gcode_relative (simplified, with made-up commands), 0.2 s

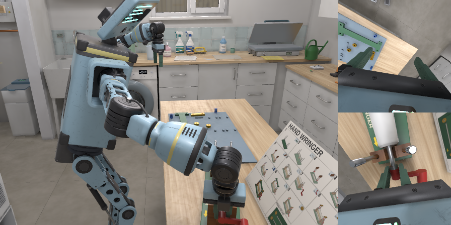R 267 -748 101, 11 18 -98, 87 -49 0, 23. L 388 304 335, 0 1 -100, 0 100 1, 110. Base. Camera -73 -1290 689, 29 88 -38, 95 -32 -1

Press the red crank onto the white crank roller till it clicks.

T1 G91 G1 X0.4 Y1.0 Z0.0 A0.0 B0.0 C0.0 S41.9
